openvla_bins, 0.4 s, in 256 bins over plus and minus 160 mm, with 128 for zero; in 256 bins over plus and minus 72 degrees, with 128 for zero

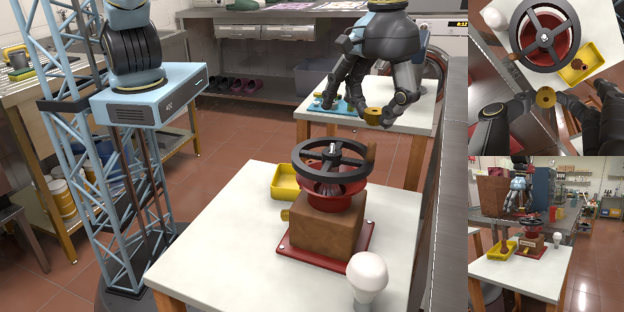R 258 -82 644, 9 86 49, -46 -40 79, 28, tips 0 -27 175, 30 95 176, 0 25 177, -30 95 176. Camera 1357, -8 -86 -50

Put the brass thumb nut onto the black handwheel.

78 139 100 125 107 116 23 128 128 128 128 128 128 128 128 128 128 128 128
